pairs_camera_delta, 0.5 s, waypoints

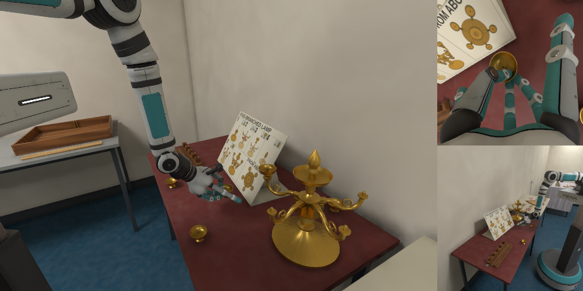R 5 175 776, 65 53 54, -63 78 -1, 1, tips 0 -8 146, 100 -32 140, 6 7 147, -6 7 147, -98 -32 140. Base. Camera 544, -7 -92 -40

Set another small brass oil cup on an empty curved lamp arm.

position x=+40 y=-64 z=-119 rotation rx=+1.0 ry=+15.0 rz=+8.3 grip=-1 thumb thumb_x=+0 thumb_y=+14 thumb_z=-9 index index_x=+1 index_y=+0 index_z=+0 middle middle_x=-10 middle_y=-12 middle_z=-9 ring ring_x=+10 ring_y=-12 ring_z=-10 little little_x=+8 little_y=+3 little_z=+4 | base forward=+0 left=+0 turn_left=+0.0
